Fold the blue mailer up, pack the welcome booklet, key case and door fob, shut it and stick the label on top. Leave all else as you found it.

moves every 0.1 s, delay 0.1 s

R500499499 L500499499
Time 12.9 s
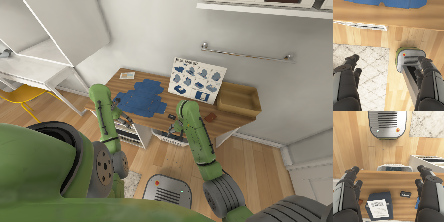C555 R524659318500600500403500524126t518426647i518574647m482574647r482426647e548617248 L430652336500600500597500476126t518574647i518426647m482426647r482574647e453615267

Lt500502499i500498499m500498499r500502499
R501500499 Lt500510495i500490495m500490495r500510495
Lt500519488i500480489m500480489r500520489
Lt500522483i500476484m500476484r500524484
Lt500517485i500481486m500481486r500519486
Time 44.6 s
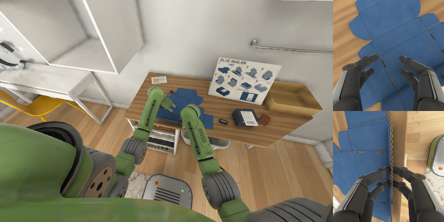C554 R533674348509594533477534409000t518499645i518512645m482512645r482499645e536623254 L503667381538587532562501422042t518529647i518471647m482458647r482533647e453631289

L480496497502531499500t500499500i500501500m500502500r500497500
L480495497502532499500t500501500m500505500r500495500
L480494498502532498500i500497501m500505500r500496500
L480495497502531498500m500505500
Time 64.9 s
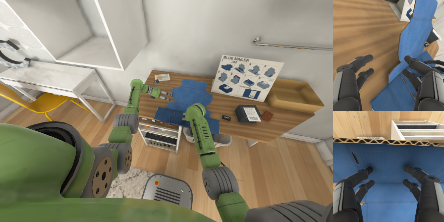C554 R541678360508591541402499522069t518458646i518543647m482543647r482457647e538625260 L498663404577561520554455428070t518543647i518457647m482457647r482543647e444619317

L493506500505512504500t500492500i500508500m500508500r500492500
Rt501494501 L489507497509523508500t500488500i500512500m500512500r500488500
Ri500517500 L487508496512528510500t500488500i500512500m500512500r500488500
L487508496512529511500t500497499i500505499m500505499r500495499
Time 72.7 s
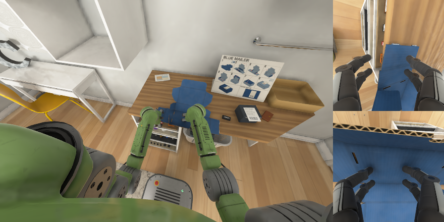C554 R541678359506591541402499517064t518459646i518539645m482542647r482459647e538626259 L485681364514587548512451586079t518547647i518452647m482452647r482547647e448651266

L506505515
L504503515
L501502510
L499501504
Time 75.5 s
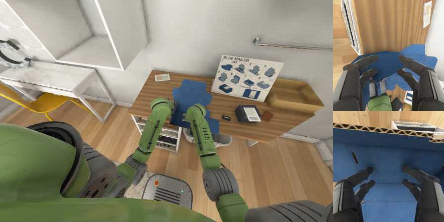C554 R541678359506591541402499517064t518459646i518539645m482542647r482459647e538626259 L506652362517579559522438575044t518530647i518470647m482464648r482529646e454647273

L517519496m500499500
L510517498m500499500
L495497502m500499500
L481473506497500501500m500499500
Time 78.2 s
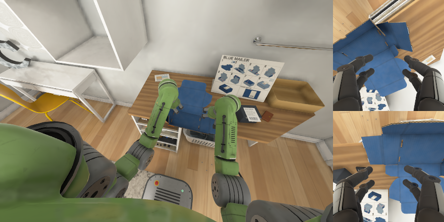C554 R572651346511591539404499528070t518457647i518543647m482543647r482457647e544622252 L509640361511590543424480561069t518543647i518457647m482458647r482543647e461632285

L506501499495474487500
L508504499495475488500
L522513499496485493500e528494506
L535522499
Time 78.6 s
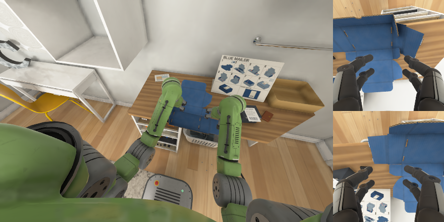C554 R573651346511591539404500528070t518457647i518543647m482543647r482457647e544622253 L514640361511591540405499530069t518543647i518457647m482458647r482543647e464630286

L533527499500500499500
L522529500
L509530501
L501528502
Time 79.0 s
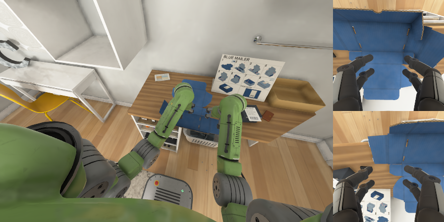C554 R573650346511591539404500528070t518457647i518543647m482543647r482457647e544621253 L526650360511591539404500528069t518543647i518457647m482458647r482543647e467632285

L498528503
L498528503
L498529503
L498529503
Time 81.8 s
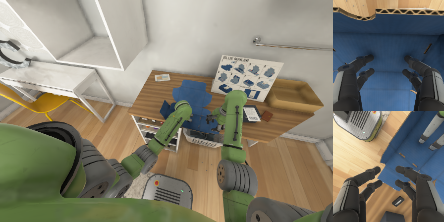C554 R569659335487599502475495597038t518473646i518526646m482526646r482474647e550613264 L528678364513591540404501529068t518543647i518459647m482458647r482543647e465641284

R497512492489528513500e519496501 Le513499501
R498514492489528512500m500501500e518497499 Le513500501
R498518493490525511500e517497498 Li500489501e513501501
R498526497494516507500e515504498 Lt501499500
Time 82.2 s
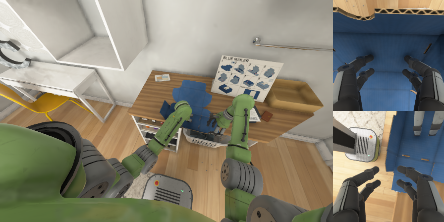C554 R568665330468595496516510598040t518472646i518528647m482527647r482473647e553612263 L528679364513591540404501529068t518543647i518459647m482458647r482543647e465641284

R499533501497506503500
R500530508
R503521516 Li500488501
R504512522 Li500488502
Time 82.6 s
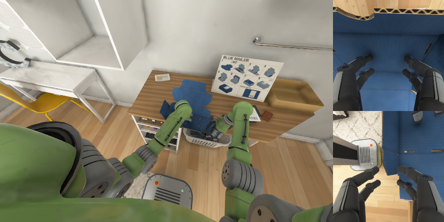C554 R568675331462593496525515596040t518472646i518528647m482528647r482473647e554616266 L528678364513591540404501529068t518543646i518458646m482458647r482543647e465641284

R505504527
R504500529 Li500488502
R501499529 Li500487502
R496499528
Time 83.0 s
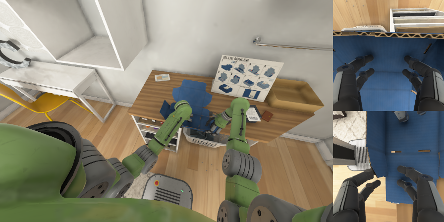C554 R570676341463593495525515596041t518471647i518528647m482528647r482473647e557614277 L528678364513591540404501529068t518543646i518458646m482458647r482543647e465641284

R492499526t501502500
R488500522 Li500486502
R484500518t501503500
R482501512 Lt501500501
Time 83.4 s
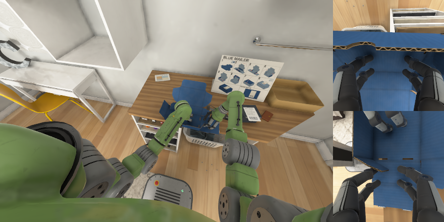C554 R566675351463593495524515596041t519471647i518528647m482528647r482473647e557611284 L528678364513591540404501529068t518543646i518458646m482458647r482543647e465641284

R482502507t500503500 Li500485502
R482503503 Li500485501
R482503501
R489503501
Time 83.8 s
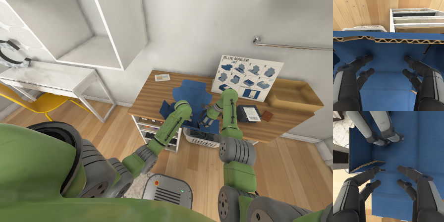C554 R558675352463593496525514596038t519474647i518528647m482528647r482473647e554612283 L528678364513591540404501529068t518542647i518458647m482458647r482543647e465641284

Rt500499500 Li500484501
R499503502t500498500
hold
Rt500498500 Lt501501501i500484501
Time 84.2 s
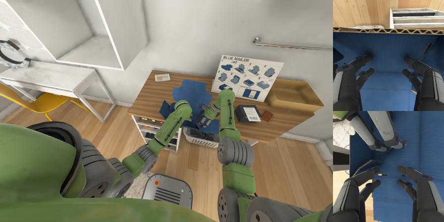C554 R557675352463593496525514596038t519474647i518528647m482528647r482473647e553612283 L528678364513591540404501529068t518542647i518458647m482458647r482543647e465641284

hold
Rt499498500 Li500483501
R500503501
Lt501502501
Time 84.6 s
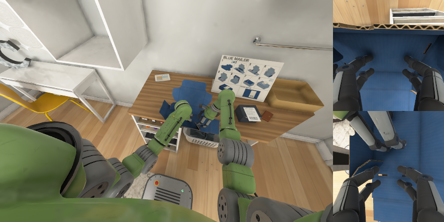C554 R557675352463593496525514596040t518472647i518528647m482528647r482473647e553612283 L528678364513591540404501529068t518542647i518458647m482458647r482543647e465641284

hold
hold
R521499509503501503500 Lt501502500i500482500
R543495516507502506500t501499500
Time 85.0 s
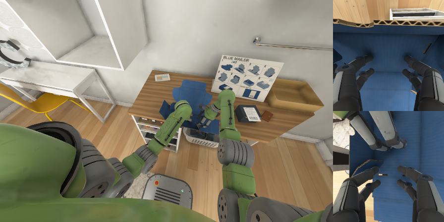C554 R558675352462593497525514596040t518472646i518528647m482528647r482473647e555612283 L528678364513591540404501529068t518542647i518458647m482458647r482543647e466641284

R553493518508502508500t501500500e547495511 Le513498501
R552494517508502508500 Lt501503501
R551495518508503507500t500501500 Li500482501
R544500518507503506500 Li500481501
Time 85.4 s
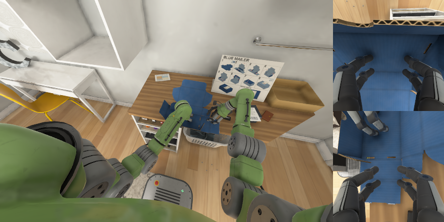C554 R580671360451587508527505596041t519471647i518528647m482528647r482473647e570608289 L528678364513591540404501529068t519543646i518458646m482458647r482543647e465641284

R523515521505502504500
R499528523 Lt501503501
R482523518 Li500480501
R475510510501500499500
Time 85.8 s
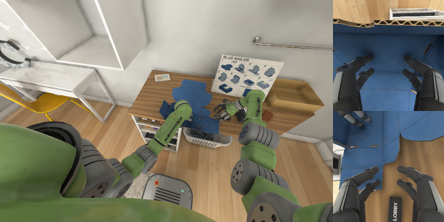C554 R587677369446583514528502596040t518472647i518528647m482528647r482473647e576605298 L528678364513591540404501529068t519543647i518458646m482458647r482543647e465641284

R475505498r500499500
R478503487 Li500480500
R483502479r500494501 Li500480500
R486501477e502516473 Lt501504501
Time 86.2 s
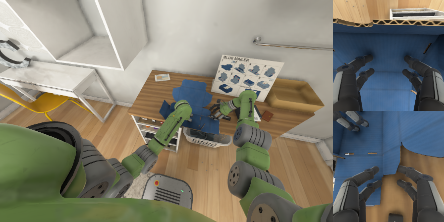C554 R579677367447584515528500596041t518472647i518529647m482528647r482475646e570611291 L528678364513591540404501529068t519542647i518458646m482458647r482543647e465641284

R485500477500500500500r500495501 Li500479500
R482500479r500499500
R479499482i500497499r500501500
R478499486i500496499
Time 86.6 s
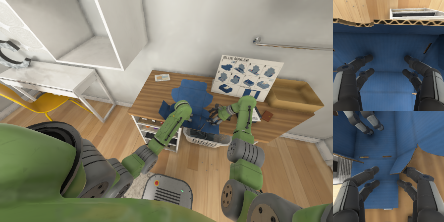C554 R573676358448584517529499596042t518472647i518530647m482528647r482470647e563618280 L528678364513591540404501529069t519542647i518458646m482458647r482543647e465641284

R478501493 Lt501504501
R478502499
R479504504t500496501i500497500 Lt501505501i500478500
R482506506t500492502
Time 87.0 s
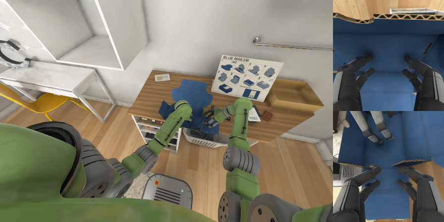C554 R565674355448583517529499596032t519479645i518528646m482528647r482472647e559619277 L528678364513591540404501529069t519542647i518458646m482458647r482543647e465641284

R488504504t500490503
R497501500t500489503
R515498493t499489503
R532495488t499489502i500501500 Lt500505500
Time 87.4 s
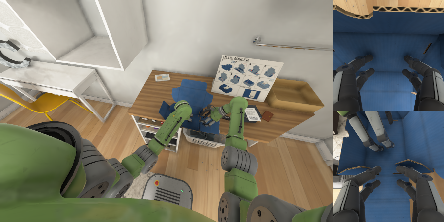C554 R562673355447583516529500596034t519476646i518526646m482528647r482472647e559618276 L528678364513591540404501529069t519542647i518457647m482458647r482543647e466641284

R543493485t499490502
R545492487i500502500 Lt500506500
R529495493t500503499
R509500499t501506498 Li500478499
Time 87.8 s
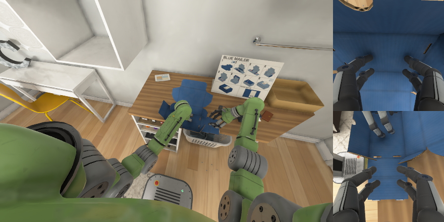C554 R580669349447583516529500596046t518465648i518527646m482528647r482472647e566615276 L528678364513591540404501529069t518543646i518457647m482458647r482543647e465641284

hold
hold
R502501512497511506500t500498500i500504500m500504500r500497500 Lt501506501
R506500522495521512500t500492500i500510500m500510500r500491500 Li500478499
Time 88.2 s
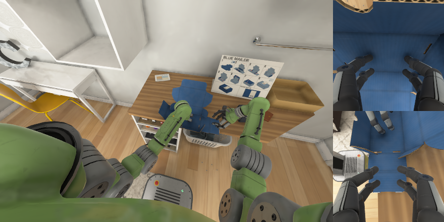C554 R581668350447583517531501595041t519471646i518528646m482528647r482472647e567614277 L528678364513591540404501529069t518542646i518457646m482458647r482543647e465641284

R508499526495525513500t500486500i500515500m500515500r500486500
R507499526496526513500
R506499525496526513500i500507500m500507500
R505498525495526514500
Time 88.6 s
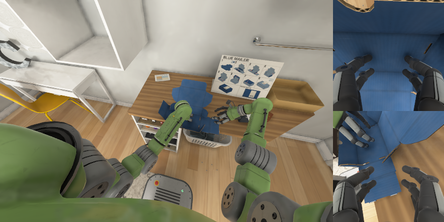C554 R584667361440573532561517577068t519458646i518542647m482542647r482459647e571612280 L528678364513591540404501529071t519543646i518455646m482458647r482543647e465641284

R505498525495526514500e521500503 Lt501506502i500480500e513498501
R504499524496525513500 Li500481500
R495499524498521511500
R482499522499515507500 Lt500503500i500490500m500502499r500498500
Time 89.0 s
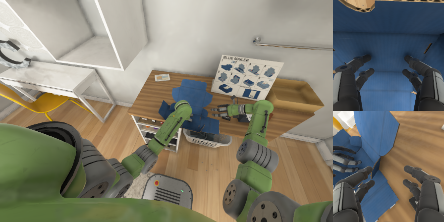C554 R586664371441563550579535550070t519457646i518543647m482543647r482458647e571613280 L528678364512591540404500529075t519543647i518453647m482458647r482543647e465641284

R467500517501506502500 Lt500494499i500508500m500511498r500488499
R458500512503498498500 Lt500486498i500520498m500520497r500479497
R462501509503496497500 Lt500483498i500524498m500519497r500480497
R472503508501497498500 Lt500487499i500521499m500506499r500494499
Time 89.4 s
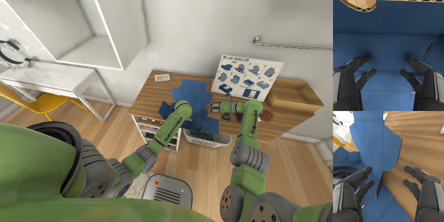C554 R573663378443561555581536546070t519457646i518543647m482543647r482458647e564616278 L528678364512591540404501528074t518543646i518453646m482471645r482528645e465641284

R477503507501497499500 Lt500492500i500516500m500495501r500505501
R477502507 Lt501497501i500511501m500489502r500511502
R476502507501498499500 Lt501498501i500508501m500490502r500511502
R477502504501496498500 Lt501499501i500506501m500492501r500508501
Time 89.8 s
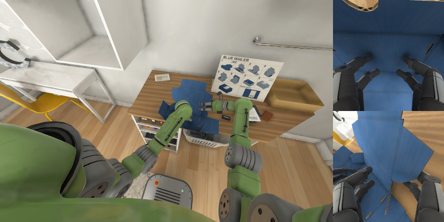C554 R562663380442561554580533549071t519457646i518544646m482543647r482458647e559617279 L528678364512591540404501528067t518540646i518457645m482469645r482531646e465641284

R483501493506486494500 Lt500500501i500505502m500494501r500506501
R490502480511476490500i500494501 Li500502501m500495500r500504500
R495502474511472490500i500492501 Lt500498501i500499502r500504500
R495502472508474493500t500497500i500495501m500503500r500496500 Lt501498501m500497500
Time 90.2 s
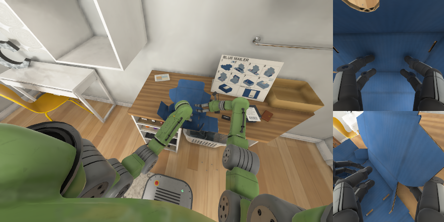C554 R558662375436561547569518570075t519457646i518548646m482543647r482458647e559618277 L528678364512591540404500528065t518543646i518461645m482462646r482538647e465641284

R493500471502480497500t500491500i500501501m500509500r500491500 Lt501499501i500498502r500502500
R490499473497487502500t500497500i500495501m500503500r500497500
R490503486500496511500t500495500i500500501m500506500r500494500 Lr500501500
R493508499505505519500t500491500i500505501m500510500r500490500 Lm500499500r500501500
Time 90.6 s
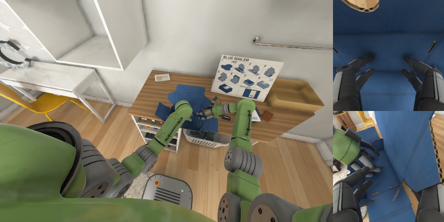C554 R556660363427559534552515584084t519451646i518551647m482550647r482452647e560618274 L528678364512591540404500528065t518542646i518461645m482460646r482540646e465641284

R495511506507509523500i500507501m500510500
R496513507507510524500i500507500m500508499
R497512508508511525500i500505500
R498511507506510523500m500499500 Lr500501500
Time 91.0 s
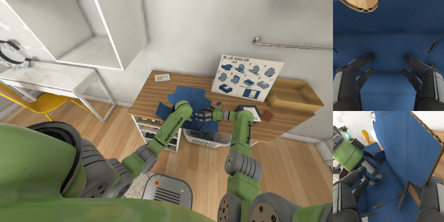C554 R555663365418528549556525579100t519442646i518558647m482562646r482442647e562624272 L528678364512591540404500528065t518542646i518460645m482459646r482541646e465641284

R500507508493503512500t500495500i500506499m500503500r500495499
R502503509480493502500t500497500i500501499m500500501r500497500e529485530 Li500498501e512498501
R502501508477489498500t500493500i500505499m500505501r500493500e532482536 Le512497501
R502502504481489497500t500498500i500501500m500500501r500498500
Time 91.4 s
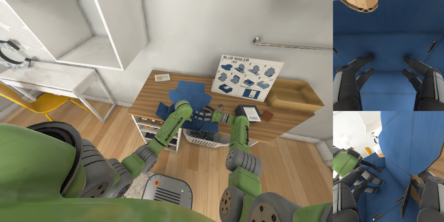C554 R556664369414523545551544574108t519439646i518562647m482564646r482439647e567622281 L528678364512591540404500528065t518542646i518460645m482459646r482541646e465640284

R501501499486490498500t500494500i500506500m500504500r500494500 Li500498502
R500500496490492500500t500499500i500501500m500499500r500498500
R499501493494494499500t500494500i500506500m500505500r500493500
R498502491497495498500t500498500i500501500m500500501r500499500
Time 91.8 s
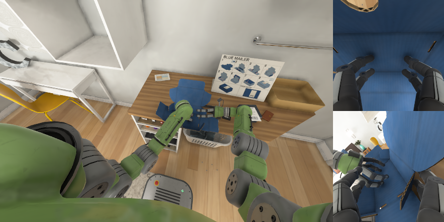C554 R557664367409531528541557571117t519433646i518567646m482569646r482433647e572613290 L528677364512591540404500528065t518542646i518460645m482459646r482541646e465639283

R497503490498495497500t500494500i500507500m500505501r500494500
R497503491499496498500t500499500i500502500m500501501r500499500
R496502491500496498500t500494499i500507499m500505499r500494499
R496502490501497498500t500498500i500502500m500501500r500498500
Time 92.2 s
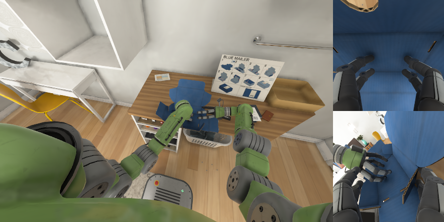C554 R557665364408534522538557573126t519428646i518574646m482575646r482428647e572612290 L528677364512591540404500528065t518542646i518460645m482459646r482541646e465639283

R494504488503497497500t500493497i500507497m500506497r500493497
R493506487506498496500t500499500i500501500m500500499r500499500
R493506486509496496500t500494496i500505497m500505496r500494496
R495507486510493497500t499500500i500497501m500499500r500499500
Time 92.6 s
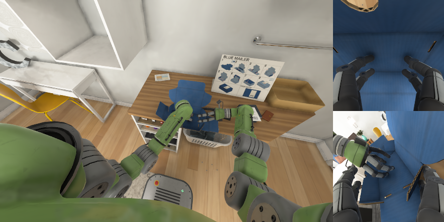C554 R556666359410537521539549578126t519423645i518584642m482581643r482423645e569616284 L528677364512591540404500528065t518542646i518461645m482459646r482541646e465639283

R496508486509492496500t500495497i500500499m500504498r500494497
R496509486509492495500t500491494i500504496m500508494r500490494
R496509488509493495500t500485489i500510491m500514488r500485490
R498510491508495494500t500483486i500515487m500520484r500482487
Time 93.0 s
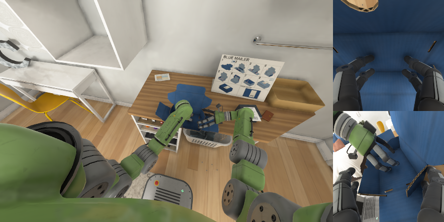C554 R555669353410541517532533589126t519415640i518592636m482588639r482415641e567619280 L528677364512591540404500528065t518542646i518461645m482459646r482541646e465639283

R499510493508496494500t500487489i500514488m500514490r500485489
R499511494510496495500i500513489m500509495
R499514496512497496500i500511489r500496497
R498516498514499496500i500509491m500501499
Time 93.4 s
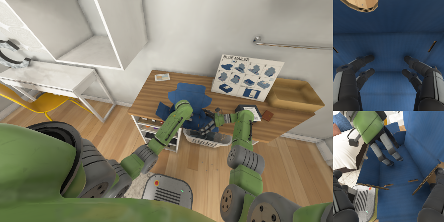C554 R556672350413545519529517594126t519400627i518602629m482602629r482400630e565623276 L528677364512591540404500528065t518542646i518461645m482459646r482541646e465639283

R498517500513500497500
R497516502511500500500t500503503i500504496m500496502r500503502
R498509503505500502500t500509508i500500499m500491506r500510506
R500501504499500502500t500512510i500499500m500487508r500513508
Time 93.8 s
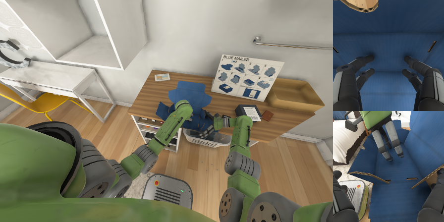C554 R556678350413542527529499596126t519401629i518603628m482599631r482401631e564628273 L528677364512591540404500528065t518542646i518461645m482459646r482541646e465639284

R500499505t500512509i500499500m500487508r500512508
R499501505t500512509m500489508r500511508
R498501505499499500500t500497498m500489508r500512508
R497502505i500503498m500486509r500511507
